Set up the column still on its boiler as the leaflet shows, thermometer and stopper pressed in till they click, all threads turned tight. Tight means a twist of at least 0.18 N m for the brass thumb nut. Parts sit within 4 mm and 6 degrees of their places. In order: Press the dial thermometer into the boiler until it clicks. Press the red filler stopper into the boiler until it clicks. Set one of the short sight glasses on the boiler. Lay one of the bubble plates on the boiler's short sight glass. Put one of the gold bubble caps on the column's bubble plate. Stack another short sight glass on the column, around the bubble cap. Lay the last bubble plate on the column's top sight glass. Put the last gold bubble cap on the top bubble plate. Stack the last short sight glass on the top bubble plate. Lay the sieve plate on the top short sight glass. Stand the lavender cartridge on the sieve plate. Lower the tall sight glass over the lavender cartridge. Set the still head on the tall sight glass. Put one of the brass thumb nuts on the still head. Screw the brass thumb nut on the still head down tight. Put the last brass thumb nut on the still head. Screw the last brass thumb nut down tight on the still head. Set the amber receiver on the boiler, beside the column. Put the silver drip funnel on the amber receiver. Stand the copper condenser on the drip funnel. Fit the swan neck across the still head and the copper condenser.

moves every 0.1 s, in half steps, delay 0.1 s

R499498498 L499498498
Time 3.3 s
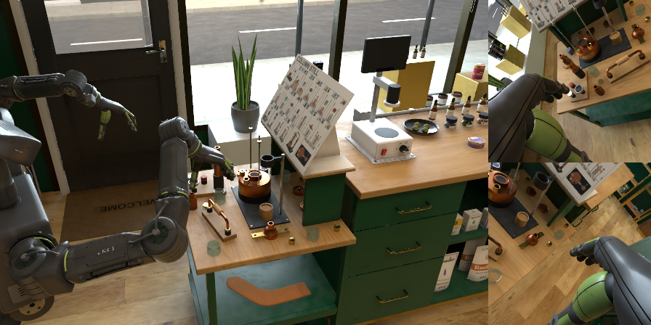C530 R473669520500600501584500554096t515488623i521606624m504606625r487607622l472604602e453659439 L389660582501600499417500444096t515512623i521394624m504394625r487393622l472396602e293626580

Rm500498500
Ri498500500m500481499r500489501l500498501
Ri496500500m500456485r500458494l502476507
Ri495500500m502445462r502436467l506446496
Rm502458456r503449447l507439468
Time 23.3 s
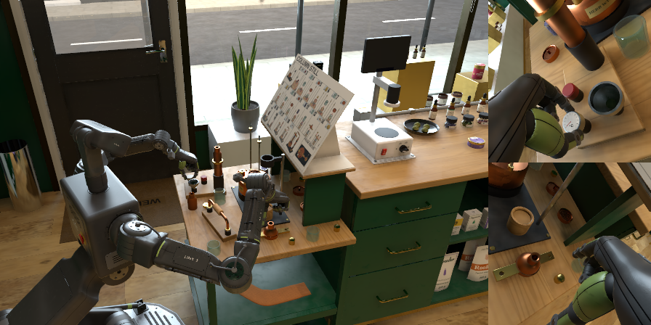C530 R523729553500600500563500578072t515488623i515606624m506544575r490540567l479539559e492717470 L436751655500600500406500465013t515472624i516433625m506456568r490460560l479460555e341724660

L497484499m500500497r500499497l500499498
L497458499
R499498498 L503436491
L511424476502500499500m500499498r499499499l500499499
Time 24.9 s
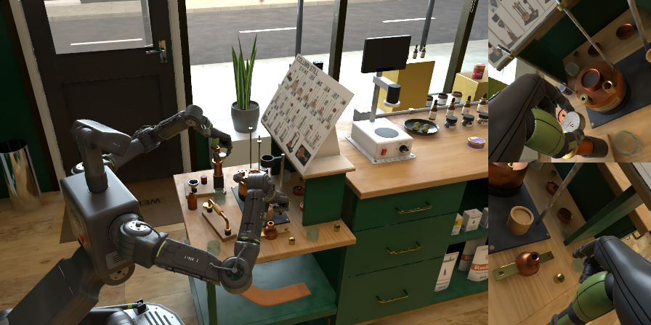C530 R523729553500600500563500578072t515488623i515606624m506544575r490540567l479539559e492717470 L480712635499600506408502460013t516472624i516433625m506455563r490457556l478459551e397703649

L573546543493494497500e529514479
L558548541494496499500e524512482
L539540534496498498500e514516489
L522534524e508516495
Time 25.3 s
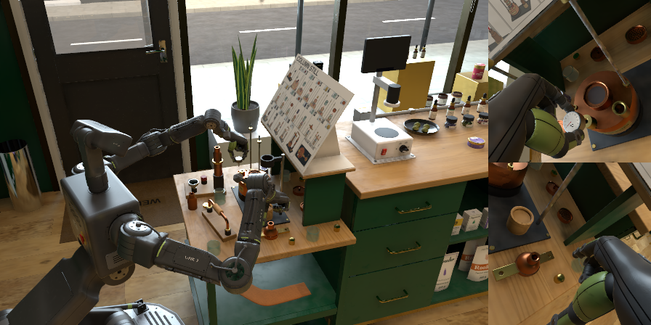C530 R523729553500600500563500578072t515488623i515606624m506544575r490540567l479539559e492718470 L493722642499600501410499457013t516472624i516433625m506455563r490457556l478459551e403705644

L509522513498500497500
L502508506
hold
hold
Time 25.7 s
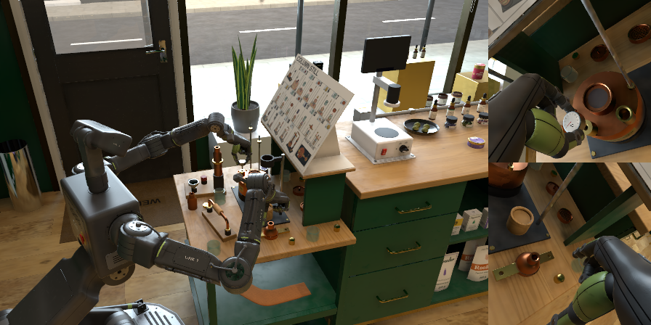C530 R523729553500600500563500578072t515488623i515606624m506544575r490540567l479539559e492717470 L495725644500600500410500457013t516472624i516433625m506455563r490457556l478459551e403707644

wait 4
L497498502
hold
hold
hold
L497498499
L497500499501500502500
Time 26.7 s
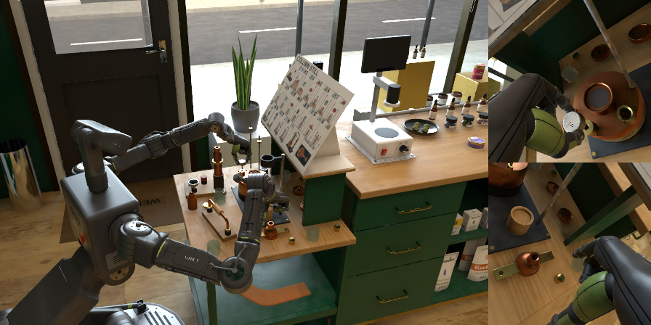C530 R523729553500600500563500578072t515488623i515606624m506544575r490540567l479539559e492718470 L495725644500600500410500457013t516472624i516433625m506455563r490457556l478459551e403707644

L497504499501502502500
L497506499
L496508501
L496508501
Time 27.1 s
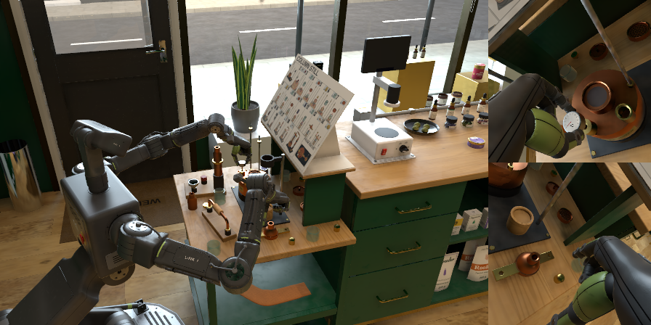C530 R523729553500600500563500578072t515488623i515606624m506544575r490540567l479539559e492718470 L495727644499600501409499458013t516472624i516433625m506455563r490457556l478459551e403708644

L498508501
L498508501
L497510499
L497510499
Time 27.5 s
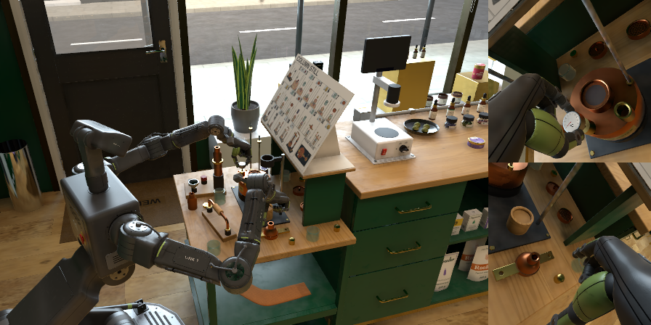C530 R523729553500600500563500578072t515488623i515606624m506544575r490540567l479539559e492718470 L495729644500600501409500458013t516472624i516433625m506455563r490457556l478459551e402709645

L497512502
L497516502
L497518502
L497512499
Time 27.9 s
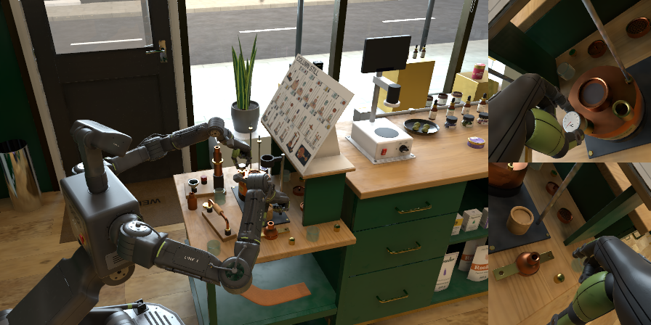C530 R523729553500600500563500578072t515488623i515606624m506544575r490540567l479539559e492718470 L495731644500600501409500458013t516472624i516433625m506455563r490457556l478459551e402711645

L497516499
L497520499
L497522502
L497526502
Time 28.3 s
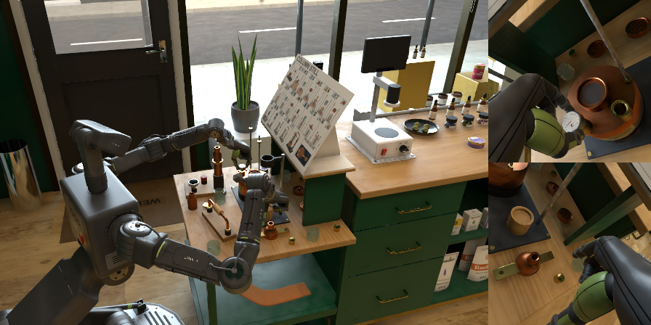C530 R523729553500600500563500578072t515488623i515606624m506544575r490540567l479539559e492718470 L495731644500600501409501458013t516472624i516433625m506455563r490457556l478459551e402711645

L497528502
L497526502
L496528501
L496532501
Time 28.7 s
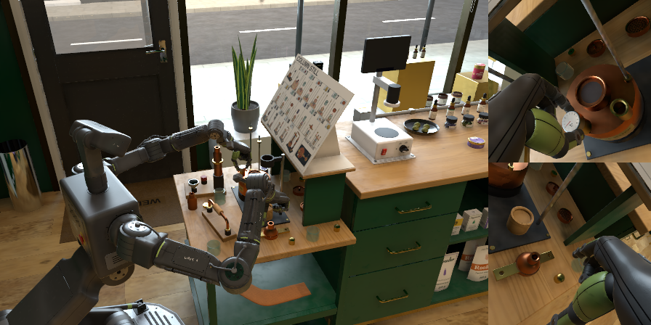C530 R523729553500600500563500578072t515488623i515606624m506544575r490540567l479539559e492718470 L495733644501600501409501458013t516472624i516433625m506455563r490457556l478459551e402712645

L497536502
L499500503500500500500
L498496501499500503500
L498496501t504462482
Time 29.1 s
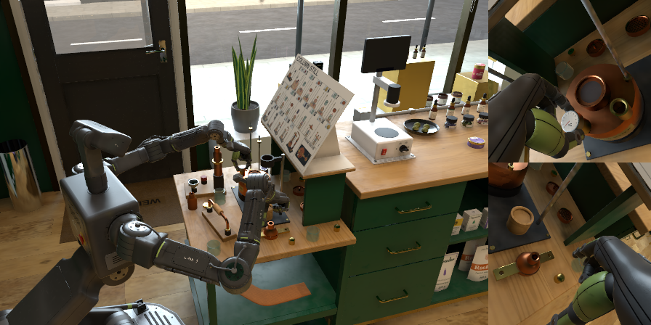C530 R523729553500600500563500578072t515488623i515606624m506544575r490540567l479539559e492718470 L495733644500600501409500458013t516472624i516433625m506455563r490457556l478459551e402712645

hold
hold
hold
L496496501498500501500
Lt502470489i504530488
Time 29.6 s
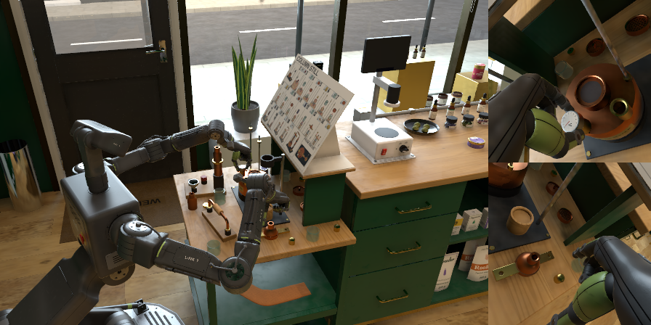C530 R523729553500600500563500578072t515488623i515606624m506544575r490540567l479539559e492718470 L495733644500600501409500458013t516472624i516433625m506455563r490457556l478459551e402712645

Lt500490497i501511497
Lt500501500i498499500
L496498498t501503500i497497500
Lt501505500i499496500
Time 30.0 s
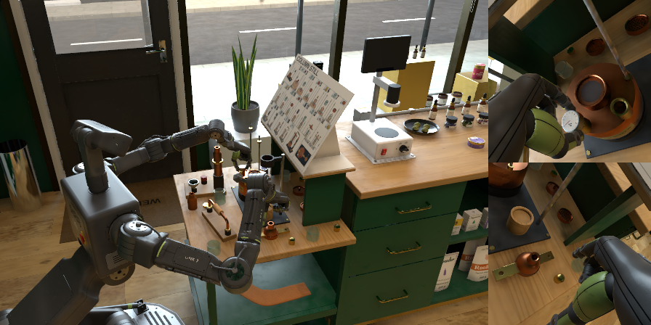C530 R523729553500600500563500578072t515488623i515606624m506544575r490540567l479539559e492717470 L495733644499600500409499458016t515474624i516431626m506455563r490457556l478459551e402712645

Lt500511500i499491500m500501505r500502504l500501502
Lt500508500i499491499m500502507r500501503l501502506
Lt499505500i499497499m500502508r500502507
L499494498t499500500m500500506r500500504l500501502
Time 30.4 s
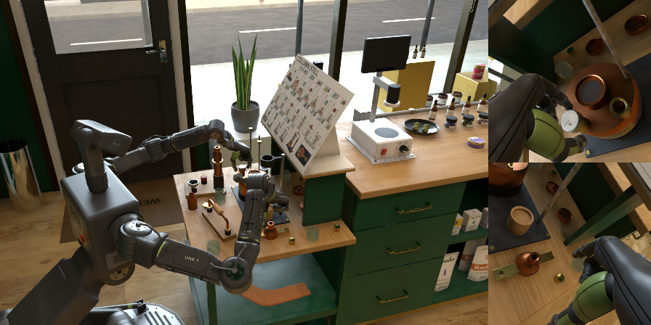C530 R523729553500600500563500578072t515488623i515606624m506544575r490540567l479539559e492718470 L495733644499600500409499458028t516483624i515422625m506457568r490458559l479460555e402712645

L498480494502500499500i500503500m500499504r500500504l500500502
L498460489504500495500r500500502l500500502
L496438483506500494500r500500502
L492422481505500492500m500500501r500500502
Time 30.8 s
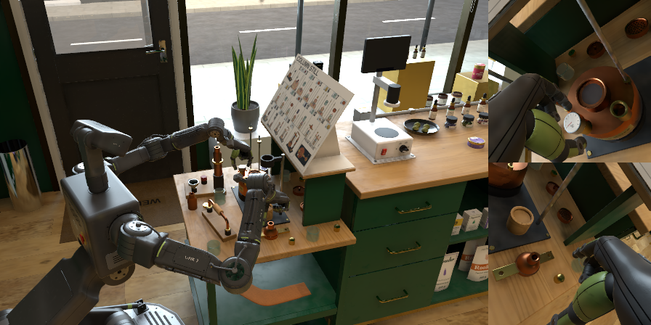C530 R523729553500600500563500578072t515488623i515606624m506544575r490540567l479539559e492718470 L495728642501600502409502458027t515482624i515424625m506456573r490459564l478461558e403709645

L480408484506500491500r500500501l501500501
L464402492506500491500r500501501
L443408511t500494500i500505500m500500499r500501500
L426424529t500499500i500500501m500500501r500501501e456464528
